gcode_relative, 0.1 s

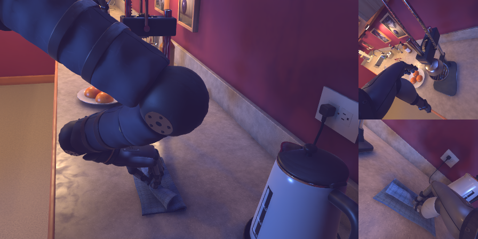R 333 -361 943, 25 -23 -94, 68 -65 34, 0, tips 14 38 123, 22 49 125, 5 48 126, -12 47 121, -27 49 109. L 470 -87 1268, 0 0 -100, -100 0 0, 96, tips 15 12 123, 21 -106 124, 4 -106 125, -13 -107 122, -28 -104 102. Camera -221 -685 1431, 81 38 -45, 45 -89 6

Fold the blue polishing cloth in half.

T1 G91 G1 X0.1 Y0.0 Z-0.3 A-0.1 B-0.1 C0.0 S0.0
